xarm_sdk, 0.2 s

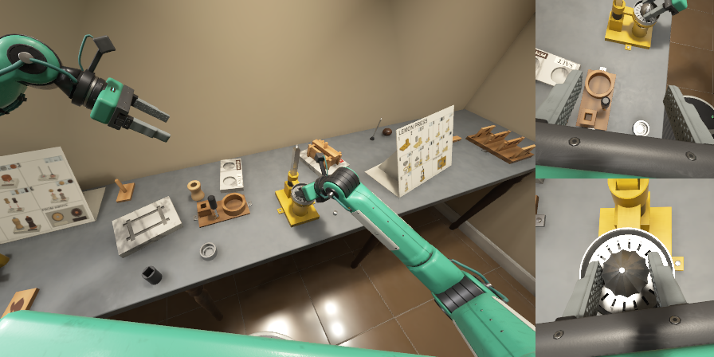R 625 -81 142, 52 35 -78, 56 -83 0, 45. L 528 290 447, 30 -65 -70, -90 -43 1, 81. Base. Camera 135 9 700, 69 6 -72, 9 -100 0
right.set_servo_cartesian([624.9, -80.8, 142.2, 179.7, -39.2, 34.3])
right.set_gripper_position(346)
left.set_servo_cartesian([528.4, 289.9, 447.5, 179.4, -46.0, -64.4])
left.set_gripper_position(626)
base.move(0.0, 0.0, 0.0)

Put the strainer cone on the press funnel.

right.set_servo_cartesian([624.9, -81.0, 137.8, 179.7, -39.2, 34.3])
right.set_gripper_position(271)
left.set_servo_cartesian([528.4, 289.8, 447.5, 179.5, -45.9, -64.4])
